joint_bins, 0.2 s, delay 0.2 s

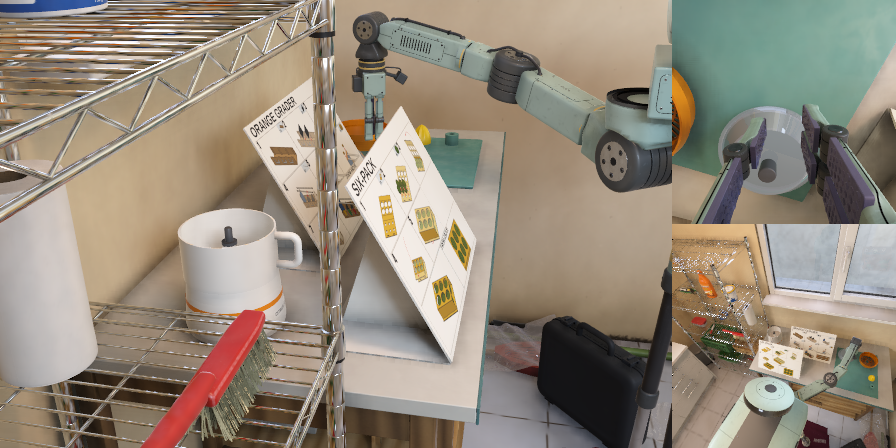R joints 48 101 -85 40 93 -102 -37, 832 -317 103, 0 0 -100, -50 87 0, 32. Torso joints 618. Base. Camera 246 1276 602, 36 -84 -40, -92 -39 -3

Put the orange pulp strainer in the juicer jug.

129 128 128 130 128 128 129 69 128 142 103 128
